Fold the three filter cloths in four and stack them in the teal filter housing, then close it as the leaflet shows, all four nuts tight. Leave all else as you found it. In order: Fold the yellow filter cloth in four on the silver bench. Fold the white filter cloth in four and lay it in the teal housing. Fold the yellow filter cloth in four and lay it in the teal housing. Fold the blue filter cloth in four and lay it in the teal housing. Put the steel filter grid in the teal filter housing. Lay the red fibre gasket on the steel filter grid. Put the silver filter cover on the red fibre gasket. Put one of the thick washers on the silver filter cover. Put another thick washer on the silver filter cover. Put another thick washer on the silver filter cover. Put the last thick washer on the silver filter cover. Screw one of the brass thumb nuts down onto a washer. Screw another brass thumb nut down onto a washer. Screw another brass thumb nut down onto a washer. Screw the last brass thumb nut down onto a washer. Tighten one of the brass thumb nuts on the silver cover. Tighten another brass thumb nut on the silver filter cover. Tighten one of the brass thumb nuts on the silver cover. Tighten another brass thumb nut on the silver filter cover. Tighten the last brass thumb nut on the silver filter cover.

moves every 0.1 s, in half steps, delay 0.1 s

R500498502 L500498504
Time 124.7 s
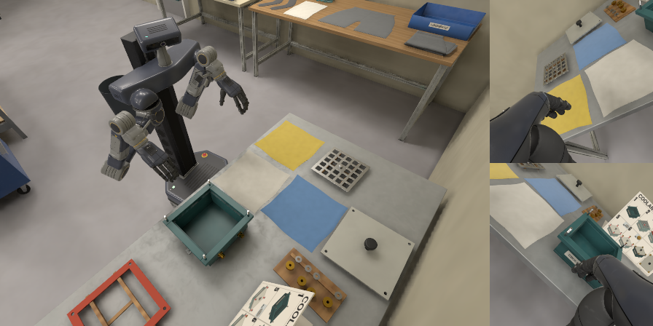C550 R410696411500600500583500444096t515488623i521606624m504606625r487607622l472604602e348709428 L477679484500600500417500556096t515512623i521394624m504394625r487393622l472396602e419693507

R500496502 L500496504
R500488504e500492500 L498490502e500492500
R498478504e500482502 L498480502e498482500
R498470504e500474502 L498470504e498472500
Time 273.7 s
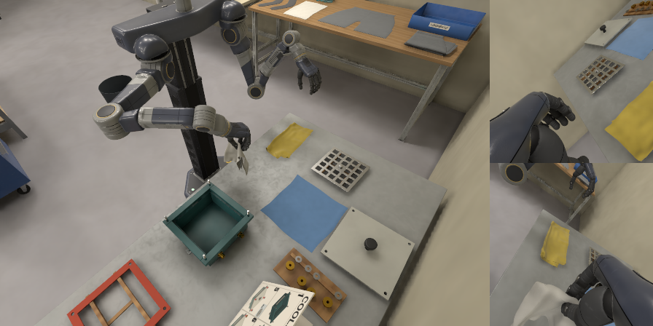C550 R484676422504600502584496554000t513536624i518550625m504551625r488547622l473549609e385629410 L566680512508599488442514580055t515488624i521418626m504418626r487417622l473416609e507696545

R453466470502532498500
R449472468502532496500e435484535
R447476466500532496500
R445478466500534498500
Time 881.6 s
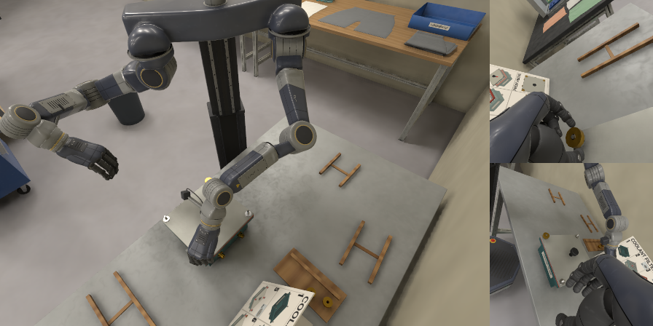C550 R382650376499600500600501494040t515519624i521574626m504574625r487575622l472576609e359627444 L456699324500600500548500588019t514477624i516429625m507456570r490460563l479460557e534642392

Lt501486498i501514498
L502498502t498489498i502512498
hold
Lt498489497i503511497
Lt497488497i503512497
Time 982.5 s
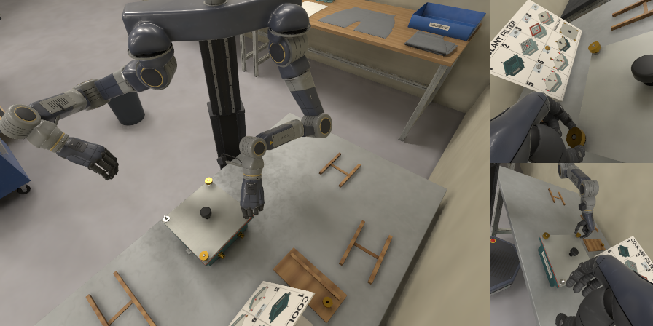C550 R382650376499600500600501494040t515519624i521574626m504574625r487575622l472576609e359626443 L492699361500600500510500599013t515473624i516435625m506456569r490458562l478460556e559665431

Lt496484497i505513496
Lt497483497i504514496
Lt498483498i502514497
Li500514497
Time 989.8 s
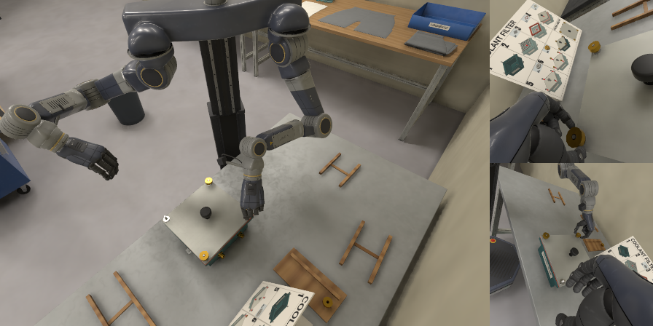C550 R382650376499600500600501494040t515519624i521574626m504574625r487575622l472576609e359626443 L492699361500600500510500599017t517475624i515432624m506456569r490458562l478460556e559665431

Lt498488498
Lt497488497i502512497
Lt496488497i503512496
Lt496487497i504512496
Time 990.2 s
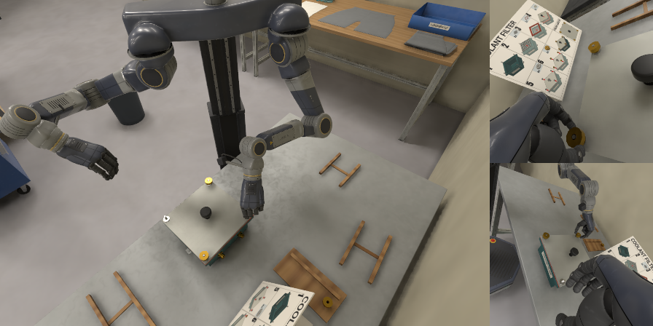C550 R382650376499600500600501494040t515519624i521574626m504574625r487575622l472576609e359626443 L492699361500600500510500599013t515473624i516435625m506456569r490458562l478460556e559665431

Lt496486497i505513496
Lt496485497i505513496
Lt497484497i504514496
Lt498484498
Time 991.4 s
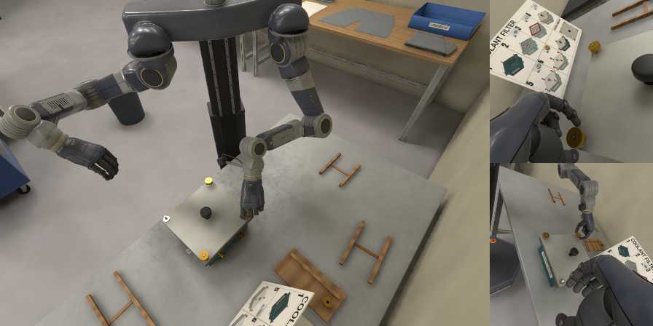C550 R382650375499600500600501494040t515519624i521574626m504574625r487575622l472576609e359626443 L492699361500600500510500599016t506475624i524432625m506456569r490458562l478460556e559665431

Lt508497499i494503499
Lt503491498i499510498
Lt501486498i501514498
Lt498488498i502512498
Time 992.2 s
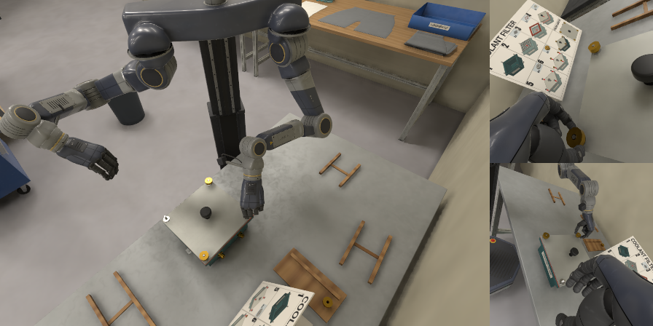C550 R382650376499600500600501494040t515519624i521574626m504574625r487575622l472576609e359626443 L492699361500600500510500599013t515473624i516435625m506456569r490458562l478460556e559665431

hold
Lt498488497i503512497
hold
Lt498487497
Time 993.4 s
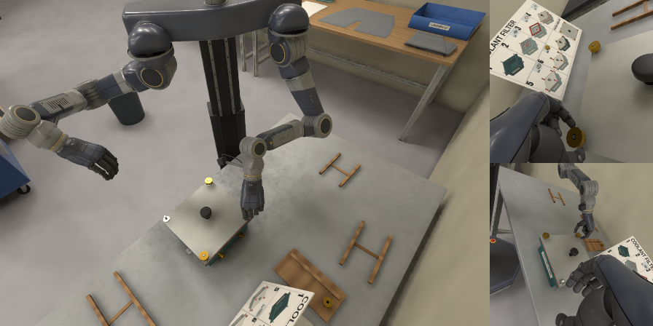C550 R382650375499600500600501494040t515519624i521574626m504574625r487575622l472576609e359626443 L492699361500600500510500599020t515478624i516430625m506456569r490458562l478460556e559665431

Lt502492499i500508499
Lt501487498i502513498
Lt500486498i502514498
Lt497487497
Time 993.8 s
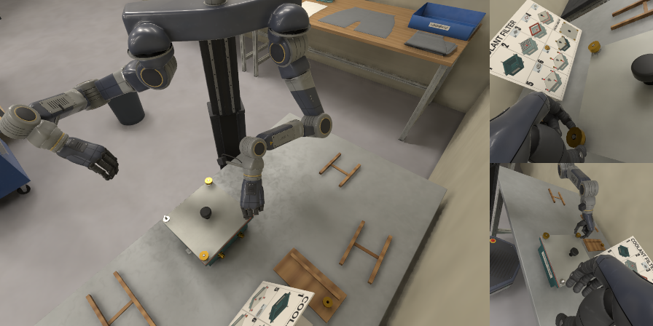C550 R382650376499600500600501494040t515519624i521574626m504574625r487575622l472576609e359626443 L492699361500600500510500599015t517474624i515434625m506456569r490458562l478460556e559665431

hold
hold
Li502512496
hold
Lt498488497
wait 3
Lt502492498i501507498
Lt501499499i500499499
Lt501504500i500495500
hold
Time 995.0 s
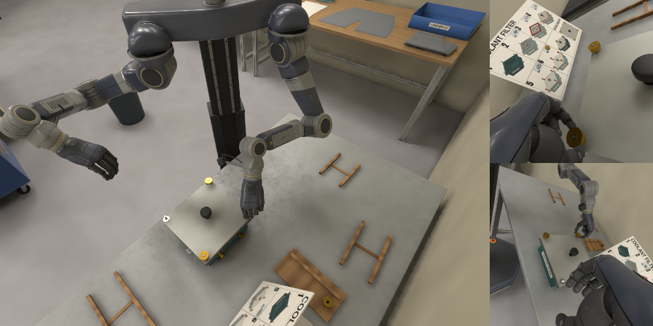C550 R382650376499600500600501494040t515519624i521574626m504574625r487575622l472576609e359626443 L492699361500600500510500600015t515474624i516434625m506456569r490458562l478460556e559665431

hold
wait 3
Li499500500m500500503r500500502l500500501
Li499499500m500501505r500502504l500500502
hold
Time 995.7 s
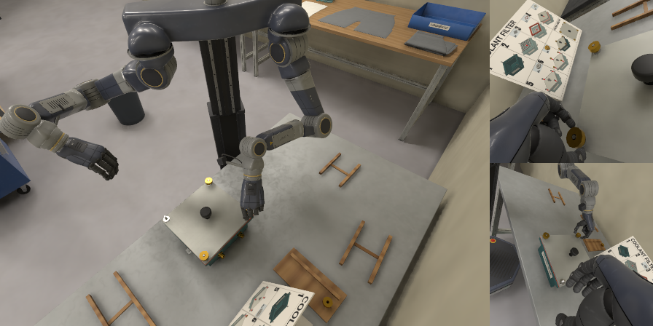C550 R382650376499600500600501494040t515519624i521574626m504574625r487575622l472576609e359626443 L492699361500600500510500599020t515478624i516430625m506456570r490458562l478460556e559665431

Lt500496500i499503500l501501503
Lr500500501
Lt500496500
Lt500501500i500504500
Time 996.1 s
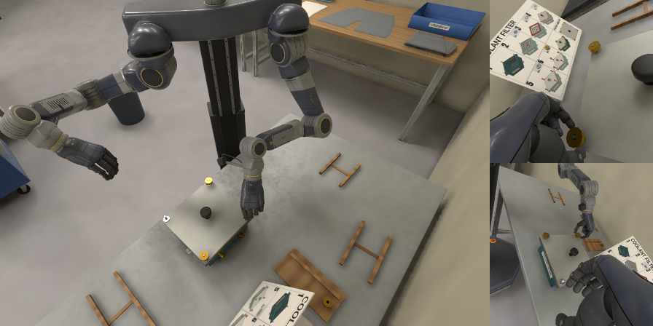C550 R382650376499600500600501494040t515519624i521574626m504574625r487575622l472576609e359626443 L492699361500600500510500599017t515476624i515431625m506457574r490460566l479461559e559665431

hold
L502500502i500504500
Lt500496499i500502499
Lt501491498i501506498m500500497r500500497l500500498
Lt501489498i502508498
Lm500500497r500500497l501500497
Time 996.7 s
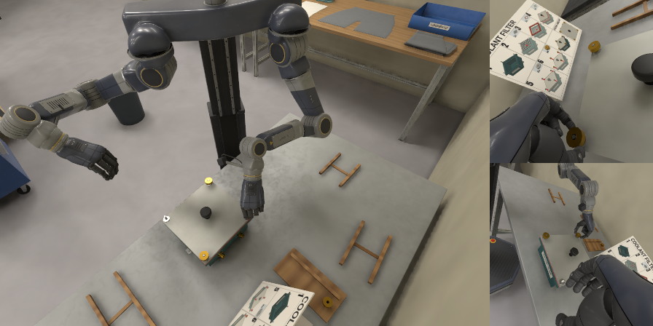C550 R382650375499600500600501494040t515519624i521574626m504574625r487575622l472576609e359626443 L492699361500600500510500599014t515474624i515434625m506457573r490460565l479461558e559665431

Li501508498m500500497r500500497
Lt501492499m500500497r500500497l501499498
Lm500500497r500500497l500500498
hold
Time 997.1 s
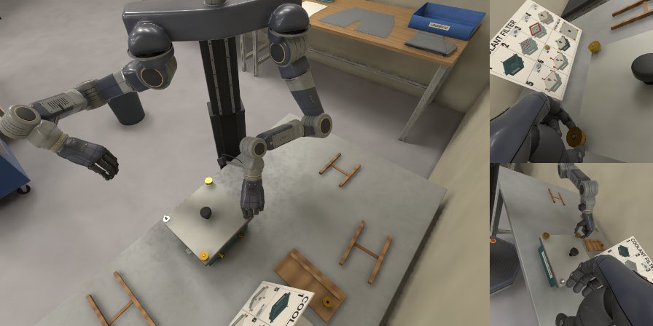C550 R382650375499600500600501494040t515519624i521574626m504574625r487575622l472576609e359626443 L492699361500600500510500599014t515474624i515434625m506457568r490460561l479460555e559665431

Lm500500497r500499497l500500498
hold
Lm500500497r500499498l500499498
hold
Lm500499498r500499498l500499498
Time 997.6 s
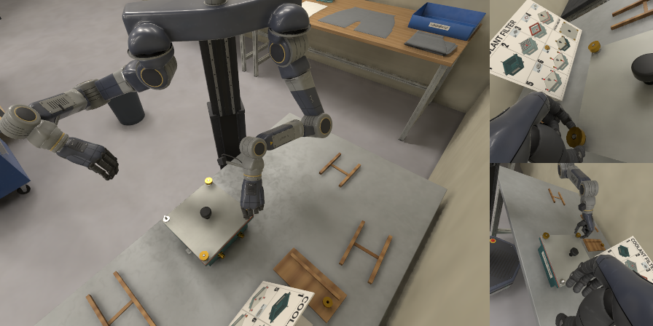C550 R382650376499600500600501494040t515519624i521574626m504574625r487575622l472576609e359626443 L492699361500600500510500599014t515474624i515434625m506457565r490459558l479460553e559665431

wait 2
Lt501495499i501505499m500501502r500501502l500501502
Lt500504500i500496500m500501503r500501503
Lt500505500i500495500m500501503r500501503l500501503
Lt501504500i499496500m500500503r500500503
Ll501500502
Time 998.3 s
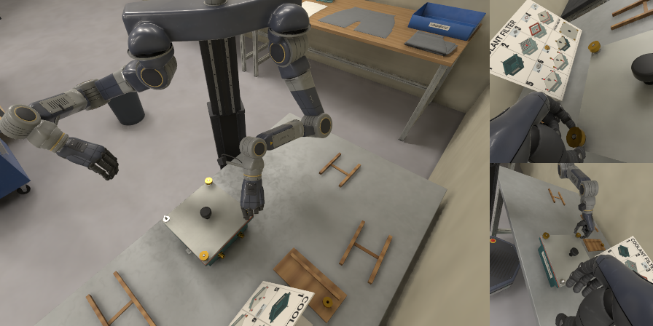C550 R382650376499600500600501494040t515519624i521574626m504574625r487575622l472576609e359626443 L492699361500600500510500599018t515477624i515431625m506457566r490459559l478460554e559665431

Lt502501500m500500502r500500502
Lt502499500i500501500m500500502
Lt501494499i501506499r500500501l500500501
Lt500488498i501511498r500500501
Lt500486498i502514498m500500501l500500501
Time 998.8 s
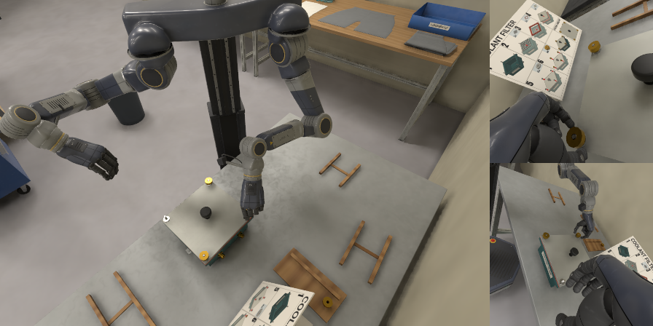C550 R382650376499600500600501494040t515519624i521574626m504574625r487575622l472576609e359626443 L492699361500600500510500599018t517477624i515431625m506457569r491460562l479460556e559665431

Lt497488498i502512498r500500501
Lt496488498i502512497
Lt496488497i503512496
L502500502t495487497i504512496
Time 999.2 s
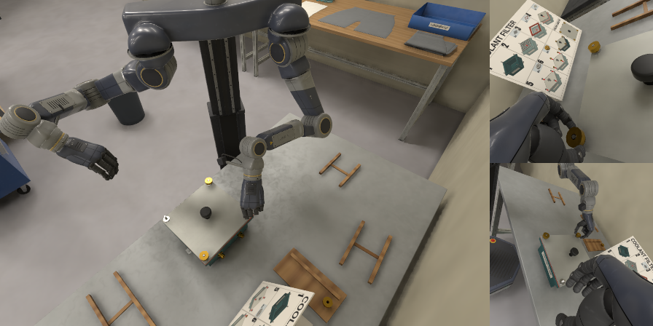C550 R382650376499600500600501494040t515519624i521574626m504574625r487575622l472576609e359626443 L492699361500600500510500599013t515474624i516434625m507457570r491459563l478460557e559665431

Lt495486497i505513496l500500501
Lt495485498i505513497m500500501
Lt497484498i504514497
Lt499484499i502514497r500500501
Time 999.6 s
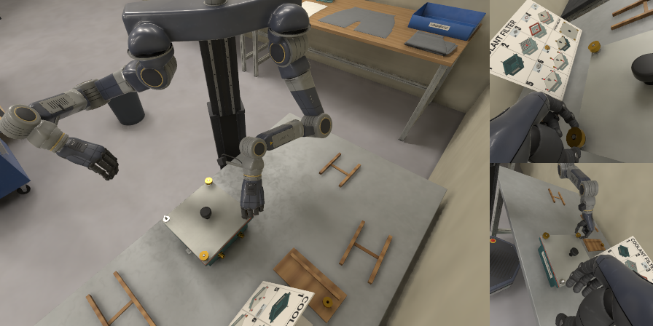C550 R382650375499600500600501494040t515519624i521574626m504574625r487575622l472576609e359626443 L492699361500600500510500600011t508472624i521435625m507457570r491459563l478460557e559665431

Lt501485498i500514496
Lt496499500i503502500
Lt495502500i504499500
Lt496503500i504497500
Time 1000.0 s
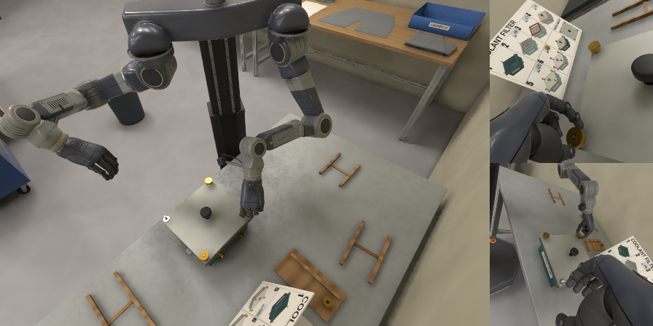C550 R382650376499600500600501494040t515519624i521574626m504574625r487575622l472576609e359626443 L492699361500600500510500600003t500467624i530440625m506457571r491459564l478460558e559665431

Lt501506500i499494500
Lt509508500i491492500
Lt516509500i484492500
Lt517506500i485495500
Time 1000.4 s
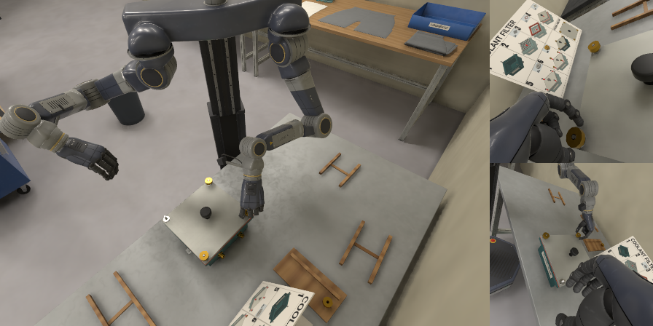C550 R382650375499600500600501494040t515519624i521574626m504574625r487575622l472576609e359626443 L492699361500600500510500599012t500472625i529434625m506457571r491459564l478460558e559665431

Lt511500499i491501499
Lt505492499i498508499
Lt501486498i501514498
Lt498487498i502513498
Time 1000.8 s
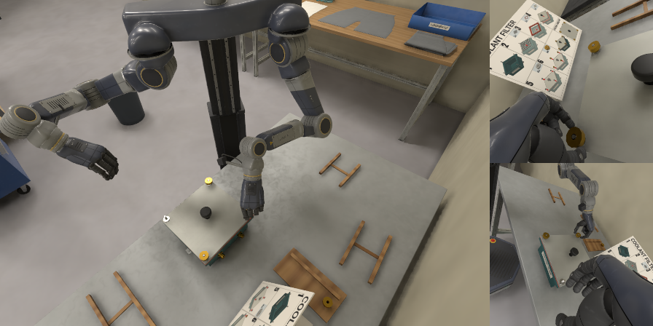C550 R382650376499600500600501494040t515519624i521574626m504574625r487575622l472576609e359626443 L492699361500600500510500599016t516475624i515432624m507457571r491459564l478460558e559665431

hold
Lt497488497i503512497
Lt496488497i504512496
Lt495487497i505512496
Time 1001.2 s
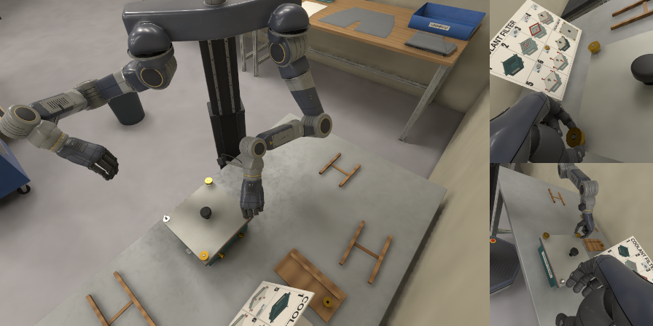C550 R382650376499600500600501494040t515519624i521574626m504574625r487575622l472576609e359626443 L492699361500600500510500599013t514473625i517435625m507457571r491459564l478460558e559665431

Lt495485497i505513496
Lt496484498i504514497
Lt498484498i503514497
Lt500484498i501514496
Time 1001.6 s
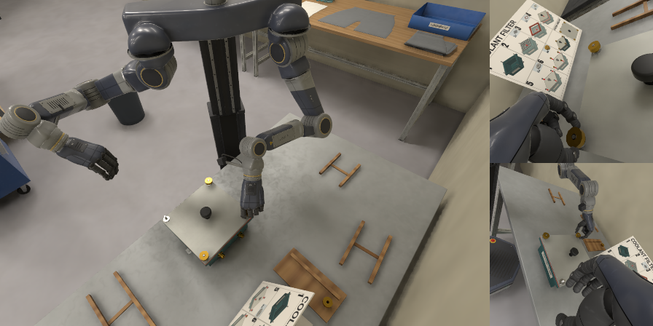C550 R382650376499600500600501494040t515519624i521574626m504574625r487575622l472576609e359626443 L492699361500600500510500600008t505470624i526437625m507457571r491459564l478460558e559665431

Lt496497500i504503500
Lt495500500i503500500
Lt495503500i504497500
Lt499504500i501496500
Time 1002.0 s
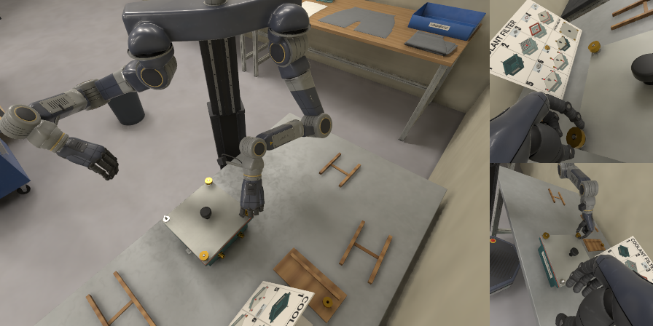C550 R382650375499600500600501494040t515519624i521574626m504574625r487575622l472576609e359626443 L492699361500600500510500600004t498468624i532440625m507457571r491459564l478460558e559665431

Lt506508500i494492500
Lt514509500i486491500
Lt517507500i483493500
Lt513502500i489499500
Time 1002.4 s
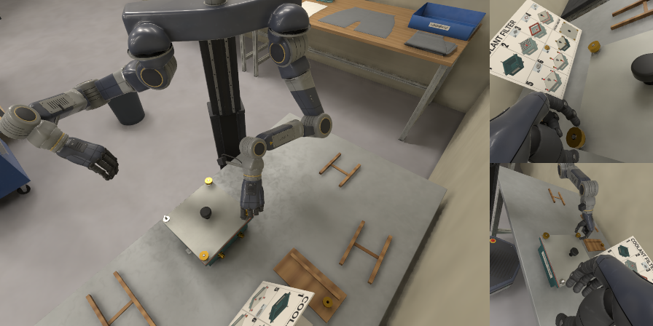C550 R382650375499600500600501494040t515519624i521574626m504574625r487575622l472576609e359626443 L492699361500600500510500599015t504474625i526432625m507457571r491459564l478460558e559665431

Lt507495499i496506499
Lt502488498i500512498
Lt501486497i501514497
Lt498488497
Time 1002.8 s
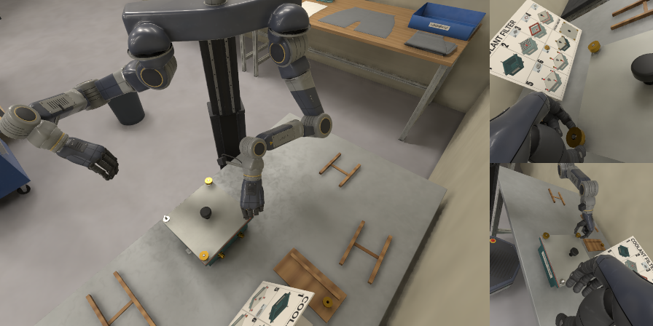C550 R382650376499600500600501494040t515519624i521574626m504574625r487575622l472576609e359626443 L492699361500600500510500599014t516474624i515434625m507457571r491459564l478460558e559665431

Lt497489497i502511497
Lt496488498i504512497
Lt495487498i505512497
Lt495486498i506513497
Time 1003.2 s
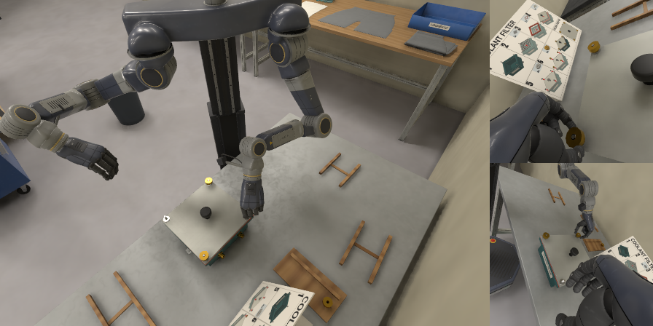C550 R382650376499600500600501494040t515519624i521574626m504574625r487575622l472576609e359626443 L492699361500600500510500599013t513473624i517435625m507457571r491459564l478460558e559665431

Lt496485497i505513496
Lt497484498i504514497
Lt499484498i501514496
Lt501485498i499514496
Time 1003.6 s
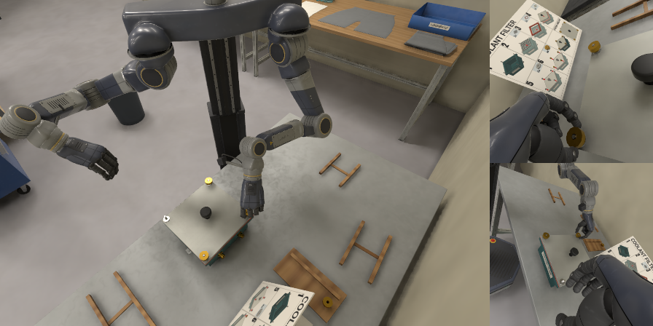C550 R382650376499600500600501494040t515519624i521574626m504574625r487575622l472576609e359626443 L492699361500600500510500600007t504469625i527438625m507457571r491459564l478460558e559665431

Lt495499500i503501500
Lt494502500i504498500
Lt496504500i503497500
Lt503507500i498494500
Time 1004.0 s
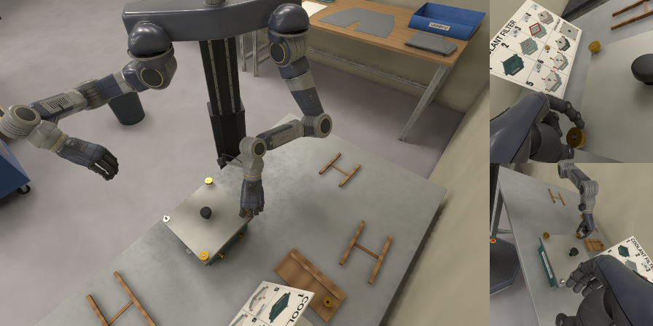C550 R382650375499600500600501494040t515519624i521574626m504574625r487575622l472576609e359626443 L492699361500600500510500599005t497468625i532439625m507457571r491459564l478460558e559665431

Lt512509500i490491500
Lt517508500i484492500
Lt515504499i486496500
Lt509498499i492503499
